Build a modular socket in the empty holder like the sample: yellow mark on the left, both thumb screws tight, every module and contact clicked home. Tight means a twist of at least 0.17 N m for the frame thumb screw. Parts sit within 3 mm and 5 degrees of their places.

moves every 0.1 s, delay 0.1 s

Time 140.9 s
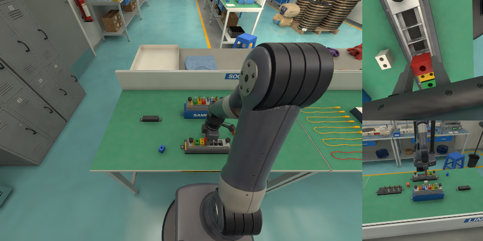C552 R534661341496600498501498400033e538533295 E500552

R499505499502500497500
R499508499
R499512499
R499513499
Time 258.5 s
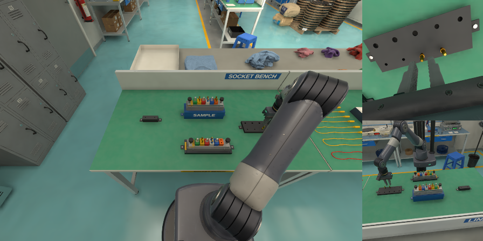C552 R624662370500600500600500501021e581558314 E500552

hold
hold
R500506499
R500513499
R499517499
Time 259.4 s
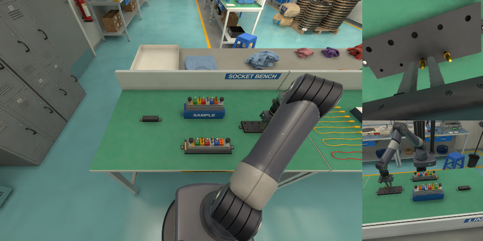C552 R624670370500600500600500501021e582562316 E500552

hold
R499499499500500500479
hold
hold
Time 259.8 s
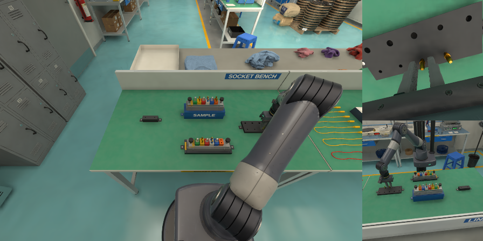C552 R624671370500600500600500501017e583562317 E500552

hold
hold
hold
R500497500
R499487499
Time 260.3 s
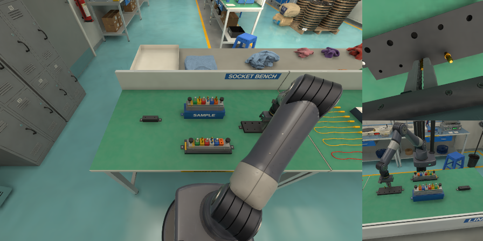C552 R624671370500600500600500501006e583562317 E500552

R495477498
R480471492
R465471486
R455477483
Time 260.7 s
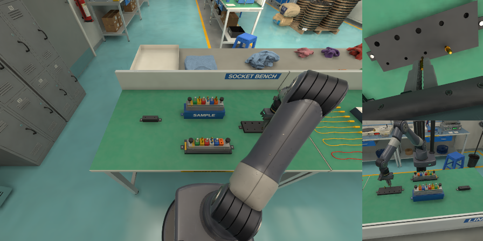C552 R620662368500600500600500501006e579556313 E500552

R451483481
R450486481
R450486480
R449486480
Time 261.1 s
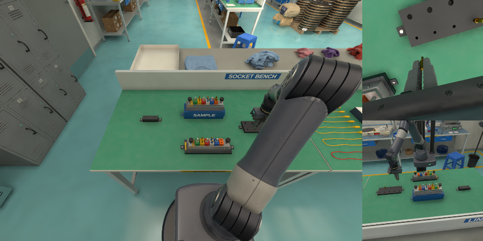C552 R600654361500600500600500501006e566543305 E500552

R449486481
R450486481
R450487480
R450490481
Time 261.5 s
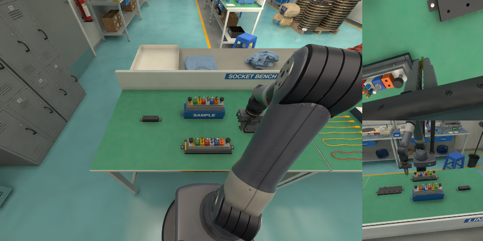C552 R578649352500600500600499501006e553534295 E500552

R451494482
R459503484
R470511488
R483514494
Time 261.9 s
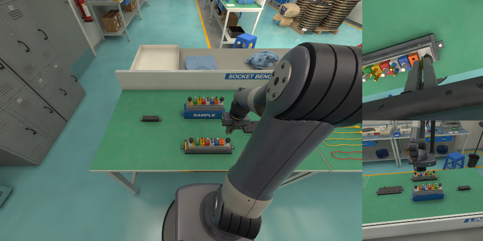C552 R558647344501600500600499501006e544530286 E500552

R493512497
R498508499
hold
hold
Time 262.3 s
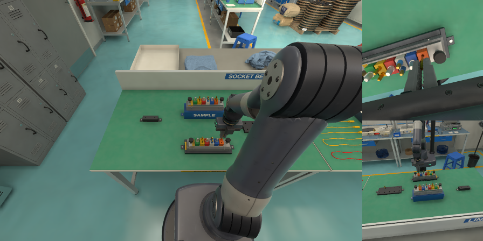C552 R553652343500600500600500501006e543531288 E500552

hold
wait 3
R502500500
hold
hold
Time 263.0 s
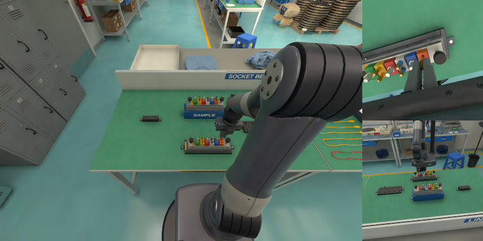C552 R553652343500600500600500501006e543531288 E500552

hold
R499502499
R499505499
R500506499
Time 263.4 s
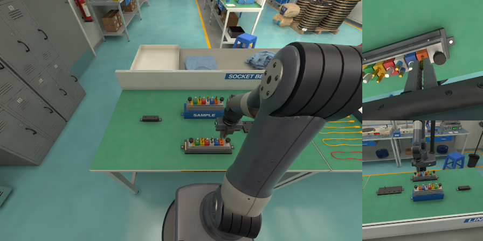C552 R553653343500600500600500501006e543531289 E500552

R501506500
R500508499
R500511500
R500511500
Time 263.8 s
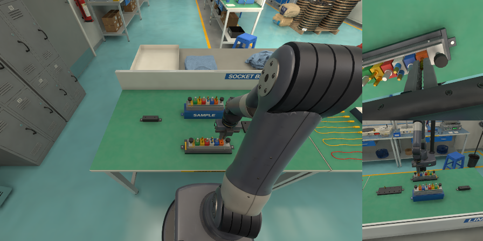C552 R553656343500600500600500501006e544532291 E500552

R501510499
R501509499
R500510499
hold
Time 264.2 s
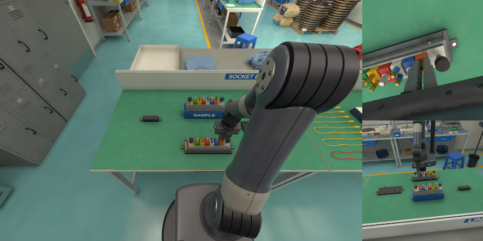C552 R553659343500600500600500501006e545533295 E500552

hold
R500505499
R500501500
R500499500
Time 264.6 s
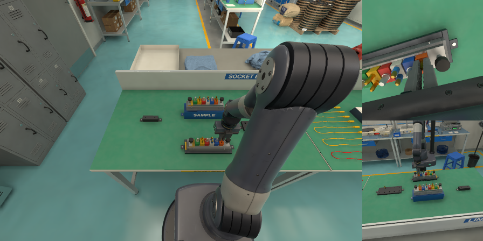C552 R553659343500600500600500501006e544533294 E500552

R500497500
hold
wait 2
R501498499
R501499499500500500510
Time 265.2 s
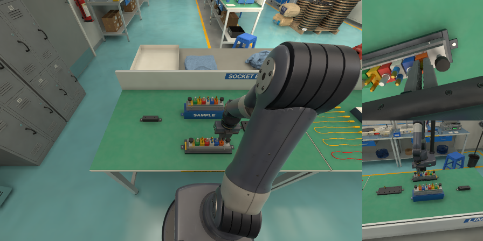C552 R553659343500600500600500501006e544533294 E500552

R500499499500500500507
hold
hold
R501498500
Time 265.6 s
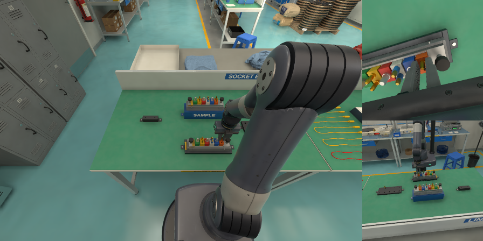C552 R553659343500600500600500501013e544533294 E500552

R501488500
R502477500
R511473503
R523477507500500500508
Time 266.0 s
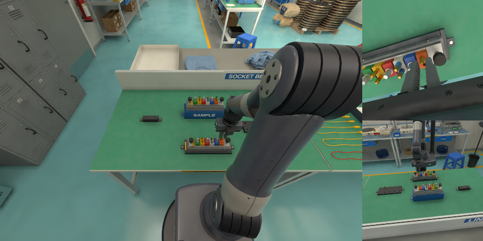C552 R554652343500600500600500501013e544531290 E500552

R537489512
R547500515
R552507517
R553509517
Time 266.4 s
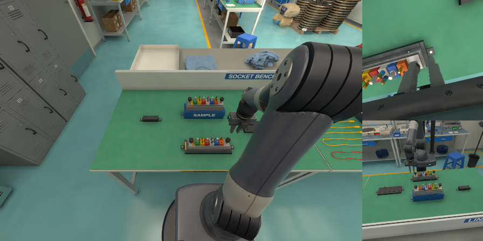C552 R571648349499600500600501501021e549532290 E500552

R553510516
R552510516
R552509517
R552509517
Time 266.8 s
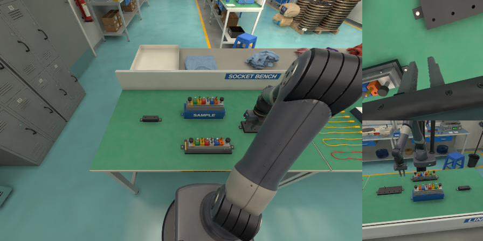C552 R594653356499600500600501501021e560538300 E500552

R552509517
R553510517
R552509516
R549509515
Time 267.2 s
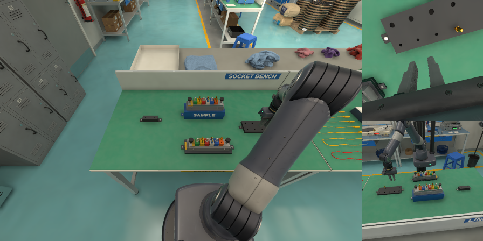C552 R617657364499600500600501501021e574549308 E500552

R542509514
R534509511
R521508507
R511508503
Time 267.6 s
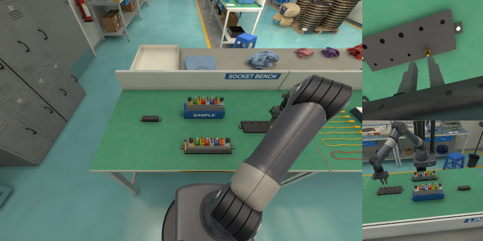C552 R634661369500600500600500501021e585561314 E500552

R504505501
hold
hold
hold
hold
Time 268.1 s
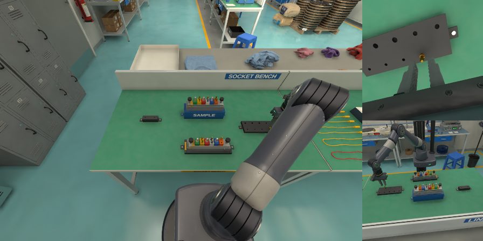C552 R636663370500600500600500501021e587564315 E500552

R499499499
R498498499
hold
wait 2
R499507499
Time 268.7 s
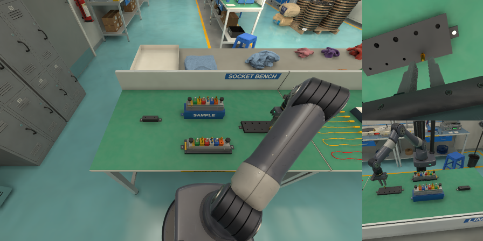C552 R635662370500600500600500501021e587563315 E500552

R499514499
R499516499
R500514499
R500510499
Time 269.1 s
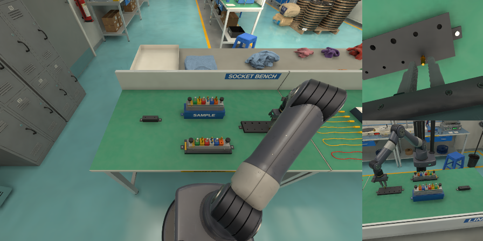C552 R635667370500600500600500501021e588565316 E500552

R500506499
hold
hold
R499499499500500500479
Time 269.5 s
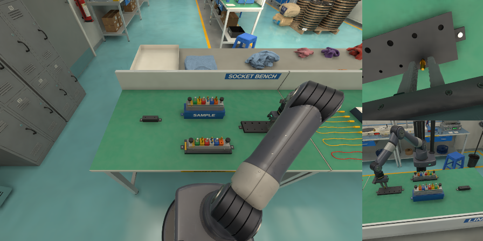C552 R635671370500600500600500501021e588567317 E500552

hold
hold
R499499500
R499497500
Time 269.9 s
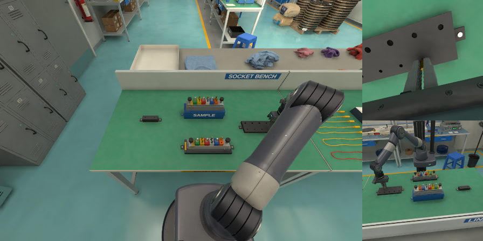C552 R635670370500600500600500501006e588567316 E500552

R498487499
R494477498
R480471492
R465473486
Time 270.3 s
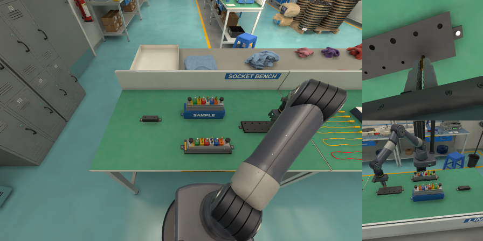C552 R634666369500600500600500501006e587564315 E500552

R455477482
R450483480500500500500
R449487480
R449488481
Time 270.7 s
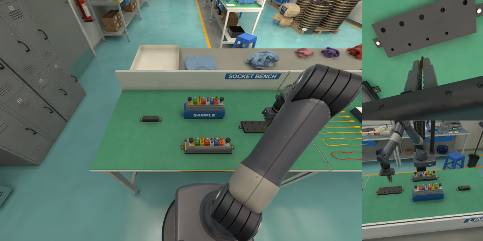C552 R616656363501600500600499501006e575549308 E500552

R449488481
R449488480
R449488479
R449487480
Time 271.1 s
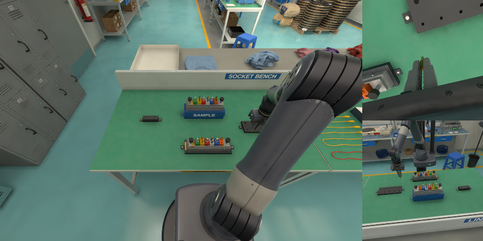C552 R594651354501600501600499501006e561538299 E500552

R450488481
R449489481
R449492480
R451496481
